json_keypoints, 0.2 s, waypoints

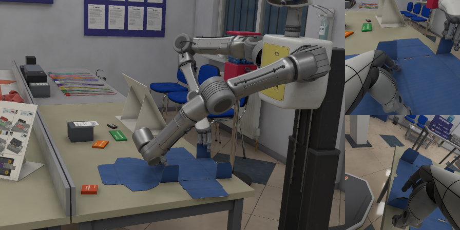R 333 -150 54, -14 2 -99, 15 99 0, 40, tips 12 13 134, 17 89 136, 7 47 81, -11 43 71. L 548 -27 17, -59 -1 -81, -6 100 3, 73, tips 9 11 133, 17 -109 135, 7 -47 80, -11 -43 71. Base. Camera 984 1581 667, -26 -93 -25, -97 25 5
{"right": {"points": [350.4, -153.1, 172.5, 328.9, -179.7, 53.6, 338.0, -120.9, 53.8], "thumb": [12.3, 12.5, 134.0], "index": [16.7, 89.4, 135.8], "middle": [6.7, 47.0, 80.5], "ring": [-10.7, 43.3, 71.4]}, "left": {"points": [619.3, -25.3, 114.1, 545.7, 19.3, 18.5, 551.2, -73.4, 16.1], "thumb": [8.6, 11.2, 132.6], "index": [16.5, -108.6, 135.4], "middle": [6.6, -47.1, 80.2], "ring": [-11.0, -43.2, 70.9]}, "base": [0.0, 0.0, 0.000]}

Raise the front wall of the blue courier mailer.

{"right": {"points": [350.6, -153.3, 172.5, 329.3, -177.8, 53.6, 337.8, -123.0, 53.8], "thumb": [12.6, 14.3, 134.0], "index": [16.1, 85.4, 135.8], "middle": [6.6, 47.1, 80.3], "ring": [-10.7, 43.2, 70.7]}, "left": {"points": [618.9, -24.4, 108.9, 545.7, 20.2, 13.3, 550.9, -71.2, 10.5], "thumb": [8.2, 9.8, 132.6], "index": [16.5, -112.6, 133.9], "middle": [6.8, -46.9, 80.6], "ring": [-11.0, -43.2, 70.8]}, "base": [0.0, 0.2, 0.000]}
